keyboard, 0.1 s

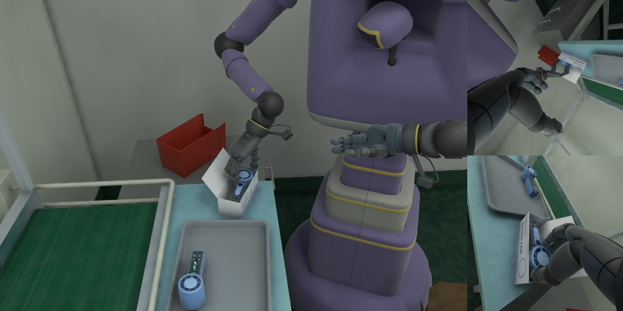R -2 692 892, -5 100 5, -80 -1 -60, 44, tips 17 12 106, 26 72 107, 7 72 107. L 208 490 699, -99 3 -10, 8 -39 -92, 67, tips 16 1 105, 26 -82 106, 7 -82 106. Camera 761, -3 58 82, 100 4 0

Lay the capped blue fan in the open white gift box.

R> r1 thumb 0 -9 1 index 0 7 1 middle 0 4 1
